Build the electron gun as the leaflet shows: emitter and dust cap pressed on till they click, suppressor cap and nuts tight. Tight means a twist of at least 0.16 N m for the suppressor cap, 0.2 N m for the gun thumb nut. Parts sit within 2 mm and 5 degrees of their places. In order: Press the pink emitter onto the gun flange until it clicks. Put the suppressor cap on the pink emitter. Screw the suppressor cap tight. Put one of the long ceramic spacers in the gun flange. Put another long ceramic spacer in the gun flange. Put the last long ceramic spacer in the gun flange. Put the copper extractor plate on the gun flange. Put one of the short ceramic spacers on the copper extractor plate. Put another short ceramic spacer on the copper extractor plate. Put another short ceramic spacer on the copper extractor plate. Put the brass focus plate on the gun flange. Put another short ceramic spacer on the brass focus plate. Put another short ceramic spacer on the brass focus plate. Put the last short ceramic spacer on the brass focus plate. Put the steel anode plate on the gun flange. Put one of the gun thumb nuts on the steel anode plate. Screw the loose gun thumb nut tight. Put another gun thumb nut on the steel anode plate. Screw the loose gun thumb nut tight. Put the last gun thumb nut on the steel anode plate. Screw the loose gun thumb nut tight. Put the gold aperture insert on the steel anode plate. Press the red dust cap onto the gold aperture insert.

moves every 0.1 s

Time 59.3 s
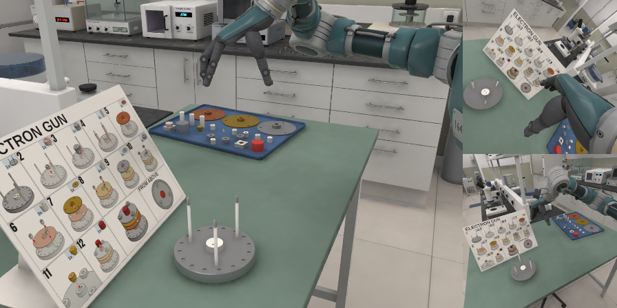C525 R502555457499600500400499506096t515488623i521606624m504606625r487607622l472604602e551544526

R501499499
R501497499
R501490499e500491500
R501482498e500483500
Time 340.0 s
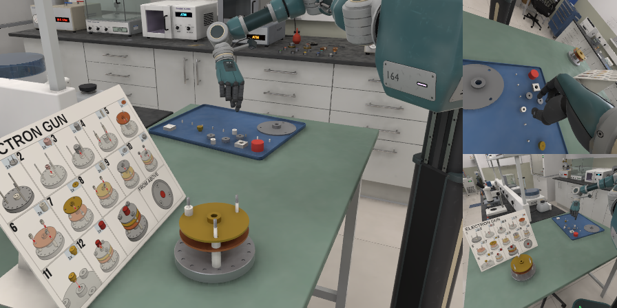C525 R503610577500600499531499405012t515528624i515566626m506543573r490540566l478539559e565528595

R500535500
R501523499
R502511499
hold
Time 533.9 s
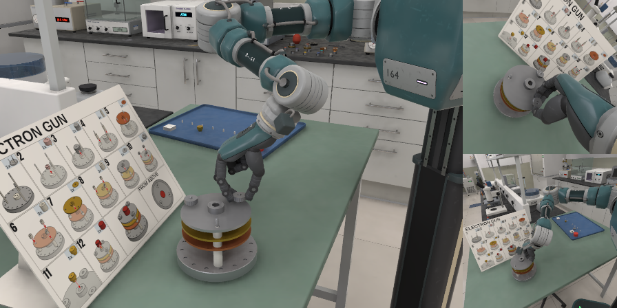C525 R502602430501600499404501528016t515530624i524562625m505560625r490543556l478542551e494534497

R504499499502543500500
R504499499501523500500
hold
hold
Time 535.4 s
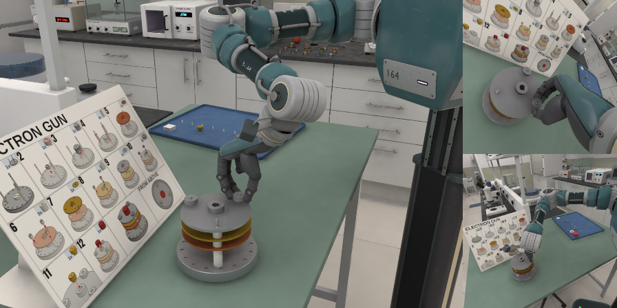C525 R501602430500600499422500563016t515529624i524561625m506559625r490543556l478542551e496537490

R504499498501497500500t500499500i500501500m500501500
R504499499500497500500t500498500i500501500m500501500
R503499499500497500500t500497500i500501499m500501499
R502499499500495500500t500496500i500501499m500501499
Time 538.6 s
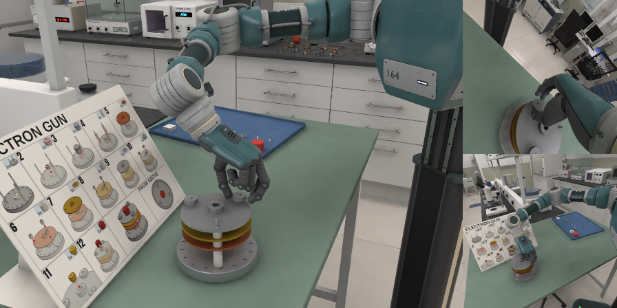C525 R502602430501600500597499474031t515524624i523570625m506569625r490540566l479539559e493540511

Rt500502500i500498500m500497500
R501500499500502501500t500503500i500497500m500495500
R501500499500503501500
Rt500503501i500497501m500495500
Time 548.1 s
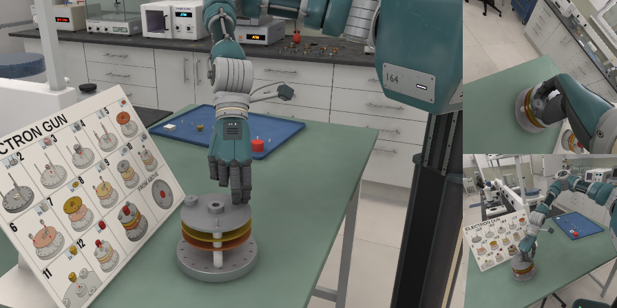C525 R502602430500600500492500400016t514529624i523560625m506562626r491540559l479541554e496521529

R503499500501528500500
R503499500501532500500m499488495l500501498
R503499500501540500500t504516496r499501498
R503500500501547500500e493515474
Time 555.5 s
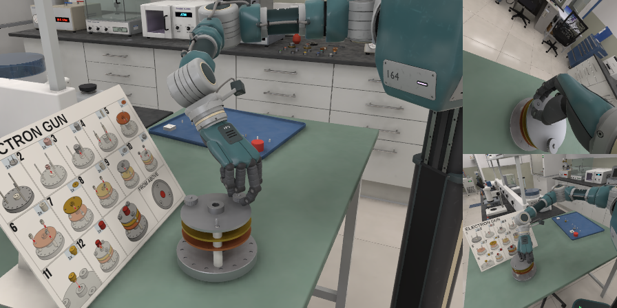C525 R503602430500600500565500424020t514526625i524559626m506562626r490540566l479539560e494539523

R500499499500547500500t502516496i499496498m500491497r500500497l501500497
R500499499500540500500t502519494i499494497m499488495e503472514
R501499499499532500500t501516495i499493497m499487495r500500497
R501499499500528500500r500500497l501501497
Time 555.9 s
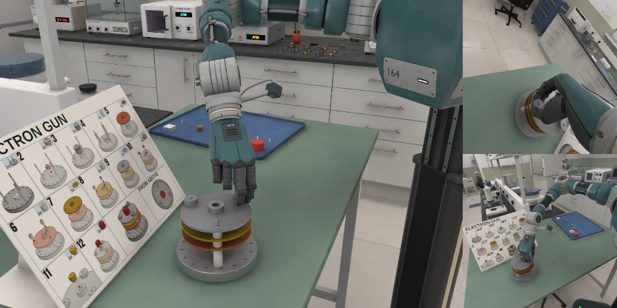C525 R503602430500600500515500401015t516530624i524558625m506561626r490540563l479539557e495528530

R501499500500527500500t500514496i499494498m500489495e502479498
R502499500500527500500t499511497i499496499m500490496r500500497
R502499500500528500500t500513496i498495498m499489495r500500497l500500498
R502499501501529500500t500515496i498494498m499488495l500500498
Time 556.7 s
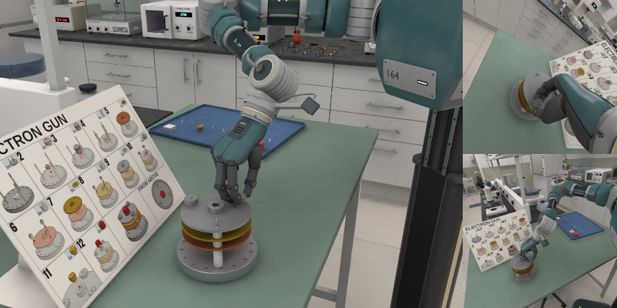C525 R502602429501600499420500440016t515531624i523559625m507563627r490541557l479541552e494530522

R503500501501550500500i499492497r499501499l500501499
R503500501502550500500e499512452
R504500501502550499500
R505500501502550499500i499493498r500502499e505503454
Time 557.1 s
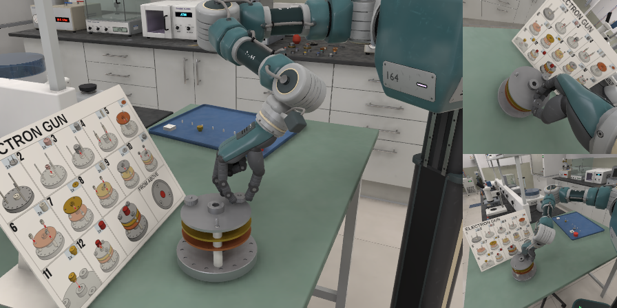C525 R501602429500600498401500511016t515530624i524559625m508563627r490542556l478541551e493536504

R505500501502549498500
R506500501502548498500
R506500501502533499500
R506500500502513499500
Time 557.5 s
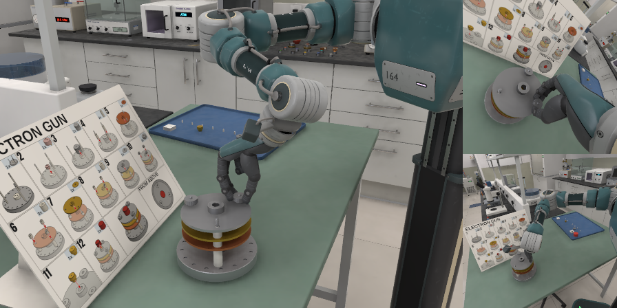C525 R501602430499600499422500562016t516530624i524559625m508562627r490543556l478542551e496540491

hold
hold
R502499500500500500500
hold
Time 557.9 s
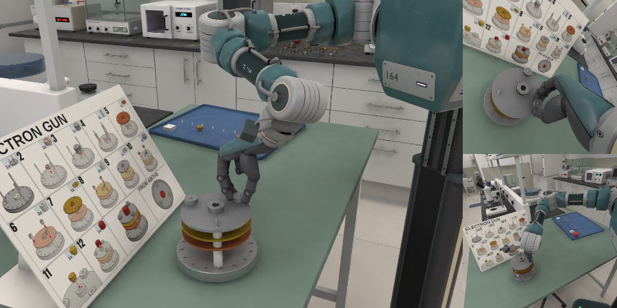C525 R501602430498600499422499563016t516530624i524558625m508562626r490543556l478542551e496540490

hold
hold
R501500500500500500500
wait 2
Rt499516495i499495498m498487494
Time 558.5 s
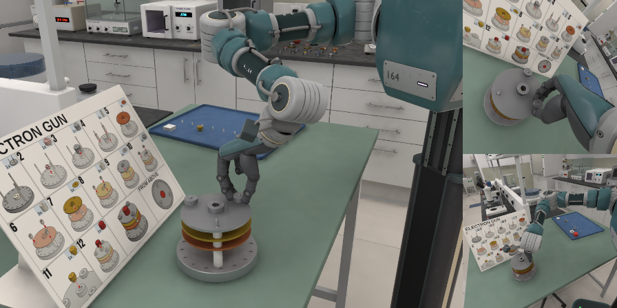C525 R501602430498600499422499563015t516529624i524558625m507561626r490543556l478542551e496540490

R502499499t499513496i499496498m498489495
R505499499501499499500t500505499i500499500m500496499
R507499500501498498500t501500500i500501500m501500500e500492498
R507499500501497498500t500498500i500501500m501501500
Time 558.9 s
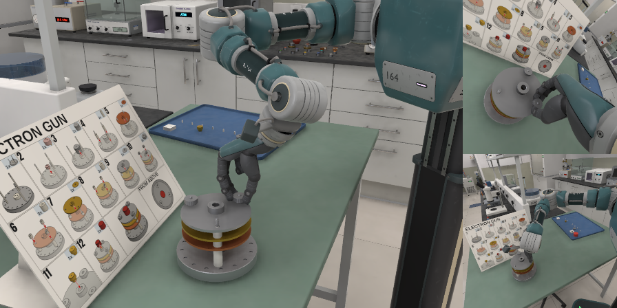C525 R501602430499600500421500562018t517529624i525560626m507564627r490543556l478542551e496539490

R506500500500497499500t499497500i499501499m500501499
R505500500500496500500t499497500i499500499m500501499
R504500500500495500500t500495500i499503499m500504499r500499501l500500501
R503500500500490499500t500496500i499506500m499506499r500498504l500499503
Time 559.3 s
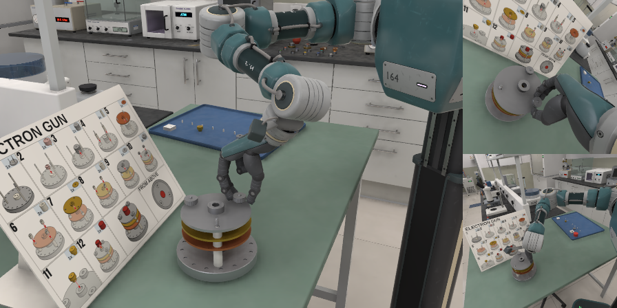C525 R502602430500600499417500556027t516525624i525566625m507568626r490543556l478541551e496537490

R502500500500483500500t500498500i499506500m499505499l501497504
R501500500500471501500t499500500i499505500m499502499r500498506l501498505
R501499499500458501500i500501500m500499500r500500504l500499503e495483526
R501499500500452500500i500499500r500500504l500500502
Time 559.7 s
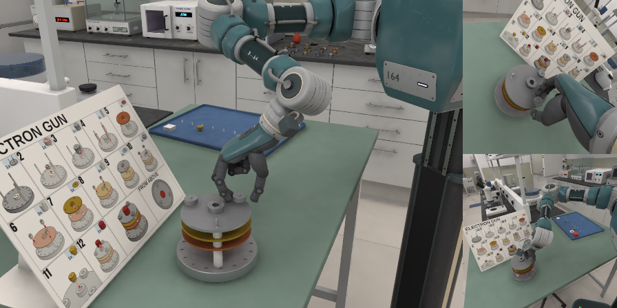C525 R503602430500600500400500509032t515524624i524571625m507570625r490541562l478539556e494533498

R501499500499451500500m500499500r500500503l500500502
R501500500499451500500e498489547
R501499500499451501500r500500502l501500502
R502499499499451501500r500500502e503490545
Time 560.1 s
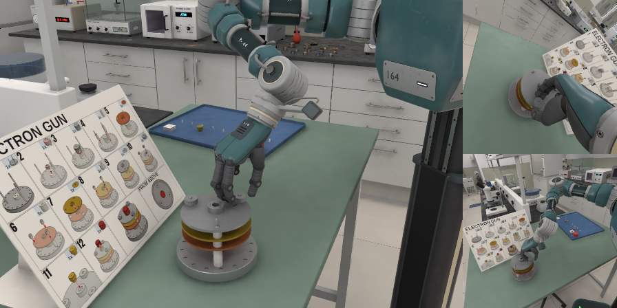C525 R503602430500600501421500439031t515524624i524569625m506570625r490541565l479539558e493528516

R502499499499451500500l500500502
R501499499499456500500l500500501e505486529
R500499500499461500500
R501499499499465500500
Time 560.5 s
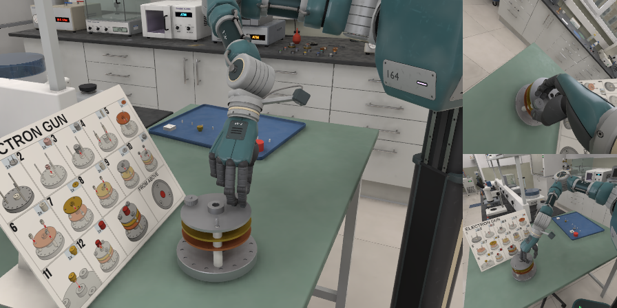C525 R503602430500600501474501404031t515524624i524569625m506570625r490541566l479539559e495522528

R500499499499470500500
R499499499499475500500
R499499499499477500500e499510503
R500500499500476500500e496533509
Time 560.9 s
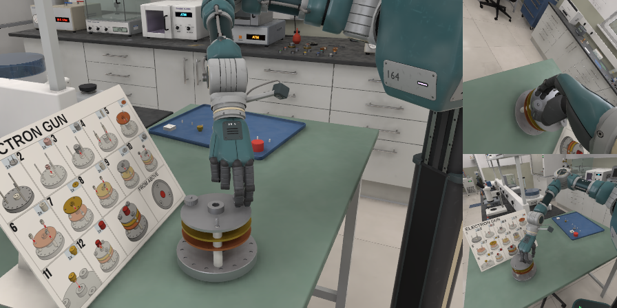C525 R502602430500600500512500401031t515524624i524569625m506570625r490541566l479539559e496518527

R501500500500471500500e496548508
R501500500499466501500e497547501
R502501501500463501500
R502500500500457501500
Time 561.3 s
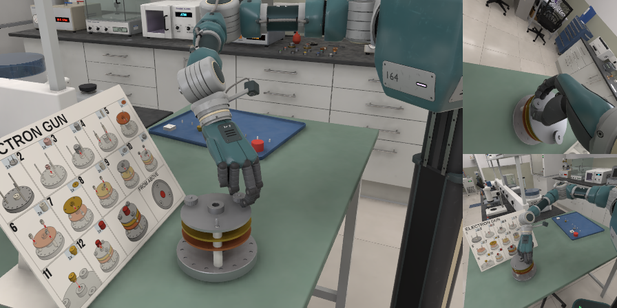C525 R502602430500600500560500420031t515524624i524569625m506570625r490541566l479539559e495536527

R502500499500452500500
R502500499500451500500e497511458
R502500499500458500500
R501500499500477501500
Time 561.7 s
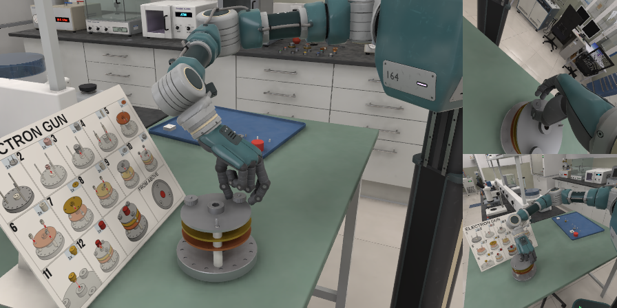C525 R503602429501600499596499473031t515524624i524569625m506570625r490541566l479539559e493541512

hold
hold
hold
R501500499500501500500t500505500i500496500m500495500
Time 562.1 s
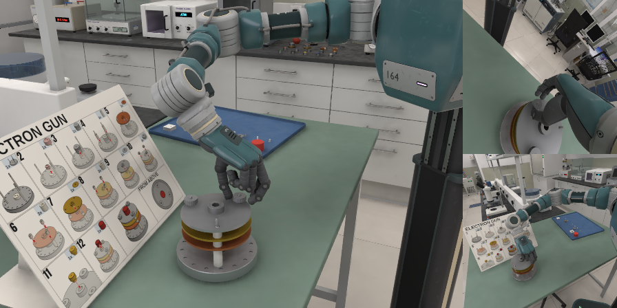C525 R502602430500600500597500474031t515524624i524569625m506570625r490541566l479539559e493541511

R502500499500502500500i500495500
R502500500500502500500t500505500i500495500m500495500
R502499500500502500500t500500499i500495500m500495500
R502499499501504500500t501499500i500495500m500495500
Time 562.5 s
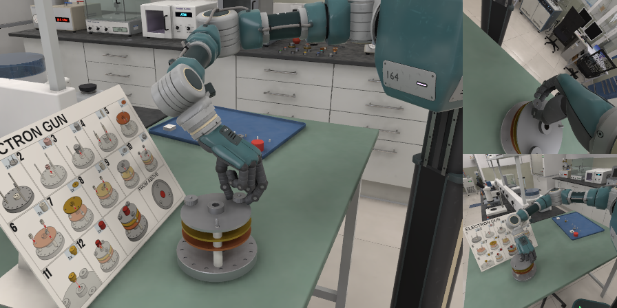C525 R502602430501600500596499471022t514526624i524563625m506563625r490541566l479539559e493541512

R502500499501506500500i500495500m500495500
R502500500500510500500i500495500m500495500
R501499500500517500500i500494500m500495500e500495515
R500499500500531501500i500498500m500497500
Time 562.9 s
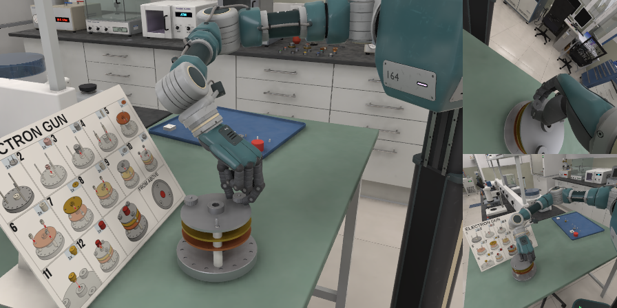C525 R503602429500600500587500451020t515524625i524558626m507559626r490541566l479539559e493540515

R500500500500543501500t501510498i499497499m500497498r500500499
R500500501500547500500t502516496i498495497m499494496r500500497l501500498e504487535
R500499500500547500500t502520495i498492497m499490495
R501499499499540500500t502517495m499488494r500500497l501500497e504470516
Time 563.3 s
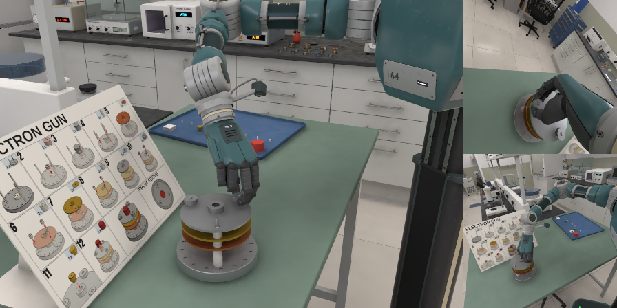C525 R503602430500600501537501407016t515529624i523558625m506561626r490541564l479539558e495534529

R501498499499532500500r500500497l501500497
R501498500500528500500r500500497
R502499500500527500500r500500497l500500498
R503499501500527500500r500500497l500500498
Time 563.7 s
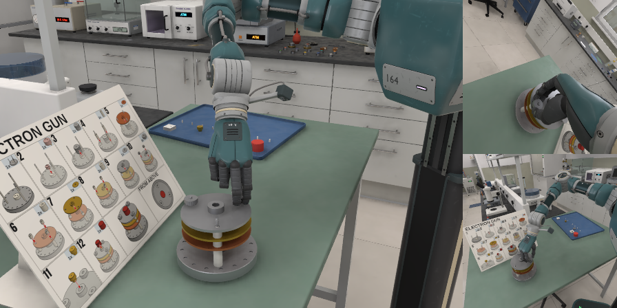C525 R502602430500600500494500400016t514529624i524558626m507561626r490540561l479539555e496524530

R503499501501528500500
R503499501501529500500t502515496m499487494r500501497l500501498
R503499500501535500500
R503499500501544500500
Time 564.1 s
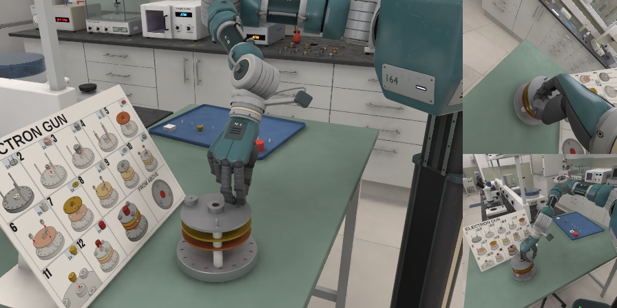C525 R502602429501600500447501415016t514530624i524558626m506562626r490541558l479540552e495527529

R503499501501549500500t503514496r499501498l500501499e494512468
R503499501501550500500
R504500500501550500500e497509453
R504500501502549500500t502513496i498490496m499485493r500501499l500501499
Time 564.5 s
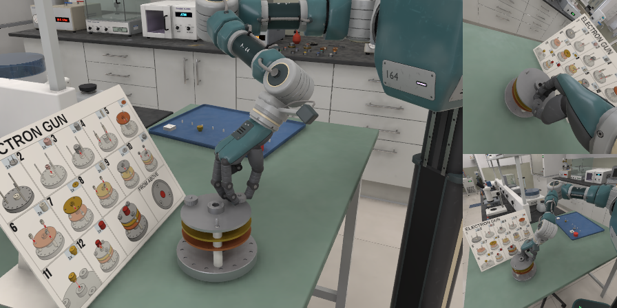C525 R502602429501600499404500474016t515530624i524559626m506562626r490542556l478541552e493532513

R504499501502549500500
R505500501502550499500e505504454
R506500500502549499500
R506499500502548499500
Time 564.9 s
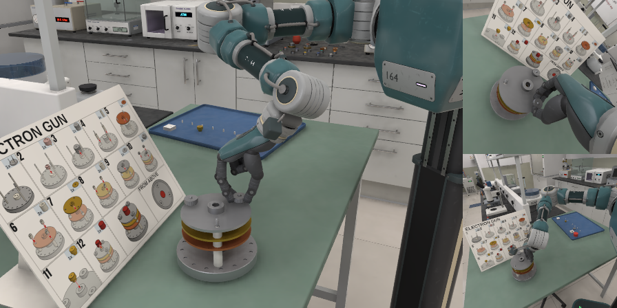C525 R501602430500600499411500546016t516530624i524560626m506561626r490543556l478542551e495536495

R506499500502533499500
R506499500501513499500t499513496m500486494
Re504463488
R506499499
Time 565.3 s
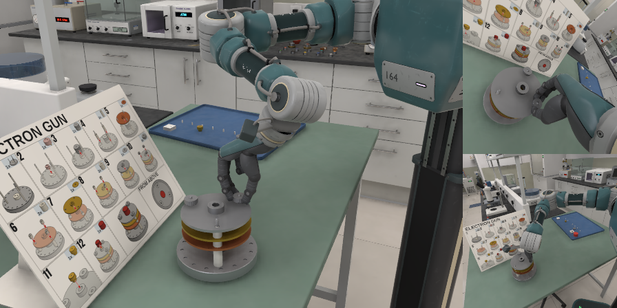C525 R501602430499600499423500563016t517530624i524560626m507561626r490543556l478542551e496540490

R502499500500500500500t497513496
hold
R503499499
hold
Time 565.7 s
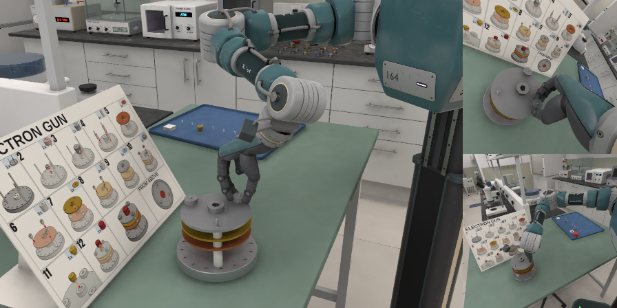C525 R501602430499600499423500564016t516529624i524559625m507560626r490543556l478542551e496540490

R501500500500500500500
hold
Rt498515496i499492498m499489495
hold
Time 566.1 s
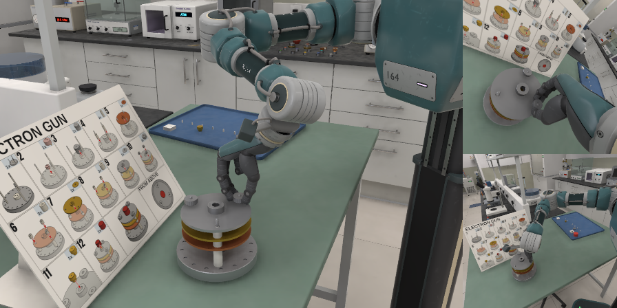C525 R501602430499600498423500564016t515528624i524557625m507559625r490543556l478542551e496540491

hold
R501500500500500500500
hold
hold
hold
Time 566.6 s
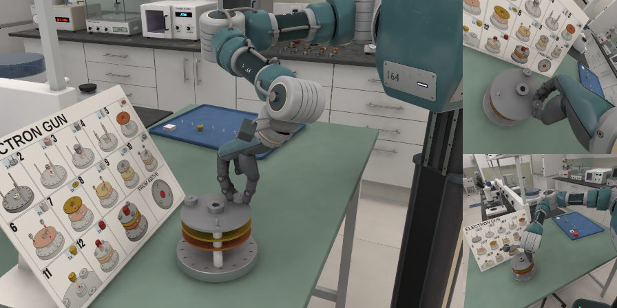C525 R501602430499600498423500564016t515527624i524557625m507559625r490543556l478542551e496540491

R505499499501498499500t500511497i499496498m499493496e501496496
R508499498502496499500t500503500i500499500m500498500e501493495
R508499498501496499500t500499500i500501500m500501500e501495496
R507499499500497499500t499497500e500498500
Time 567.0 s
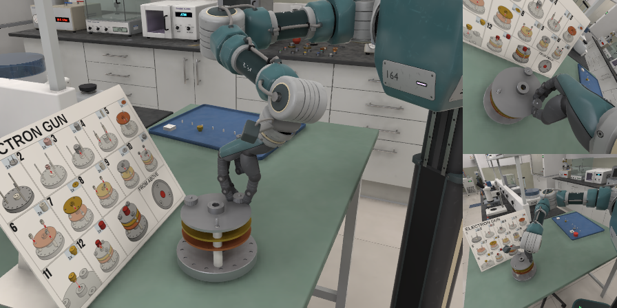C525 R501602430499600500421500561018t516528624i525560626m507562627r490543556l478542551e496538490

R506499499500496499500t499496500i499499499m500500499e500499500
R505500499500494500500t499496500i499499499m500500499e500498500
R504500499500489500500t500494500i499505498m500506498r500499502l500499501
R503500499500482500500t500497500i499507498m499506498r500497503l501497503
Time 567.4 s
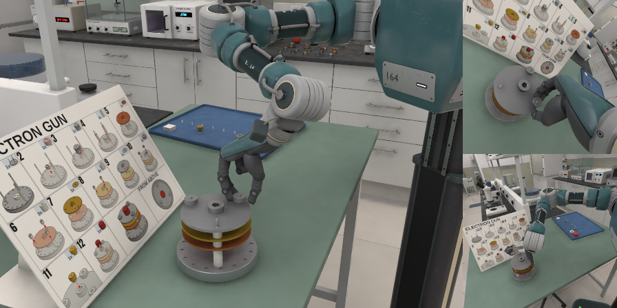C525 R502602430500600500415500553027t514523624i525565626m507566626r490542556l478541551e496537491

R502499499500469500500t501500500i499507498m499506498r500498506l501498505
R501499499500457500500t500503500i498505499m499502500r500499504e494485530
R501499500499452500500i499501500m500500501r500500503
R501499500499451501500i500498501r500500502l500501503e496486543
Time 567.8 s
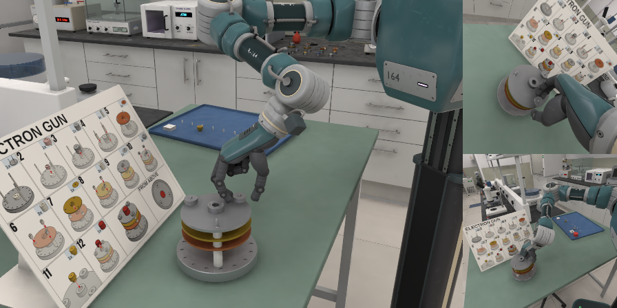C525 R503602430501600500400501498033t515524624i523572624m506571625r490540561l479539556e494531502

R501499500499451501500m500499500r500500502
R502499499499451500500m500499500r500500502l500500503e501490547
R501500500499451500500r500500502
R501499500499451501500r500500502e505488539
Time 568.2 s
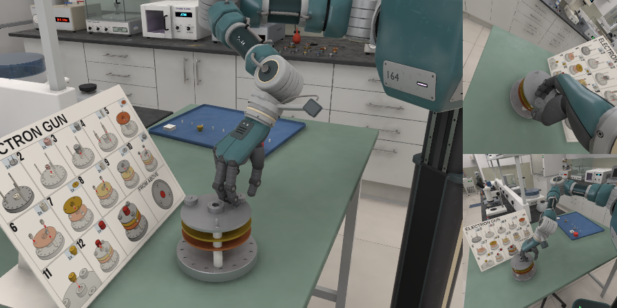C525 R503602430501600501428501431030t515524624i524569625m506570625r490540564l478540559e494527521

R501499499499456500500r500500502
R501499499499461500500
R500499499499465500500
R500498499499471500500e504477496
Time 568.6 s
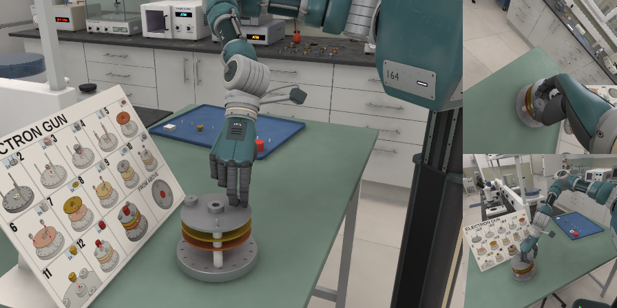C525 R503602430500600501481501402030t515524624i524569625m506569625r490540566l478540559e496519528

R500498498499476500500e502488496
R499499498499477500500e498514504
R500500499499475500500e496535511
R500500501500471500500e496548508
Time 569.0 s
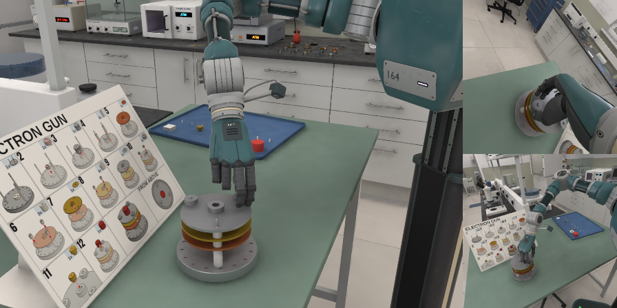C525 R503602429500600500518500402030t515524624i524569625m506569625r490540566l478540559e496523528

R501500501500466501500e497547501
R501500500499462501500
R502500499500457500500
R502500498500452500500e496513463
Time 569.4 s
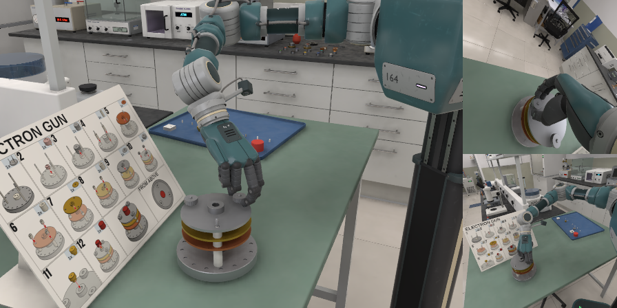C525 R502602430500600500569500427030t515524624i524569625m506569625r490540566l478540559e494538524

R502501499500450501500
R502500499500460501500
R502500500500480500500
hold
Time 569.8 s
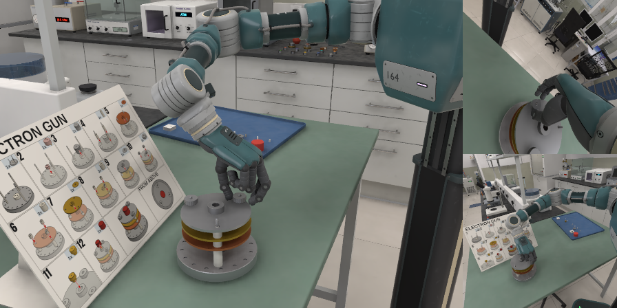C525 R503602429501600499597499474030t515524624i524569625m506569625r490540566l478540559e493541511

R501500501501499501500
hold
hold
hold
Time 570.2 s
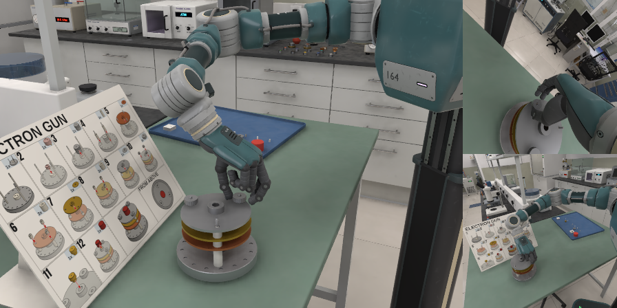C525 R503602430500600500597500475030t515524624i524569625m506569625r490540566l478540559e493541510

R501500499500501500500t500502500i500498500m500498500
R501500500500502500500t500505500i500495500m500495500
R501500500500503500500m500495500
R502499500500503500500t500502500i500495500m500495500
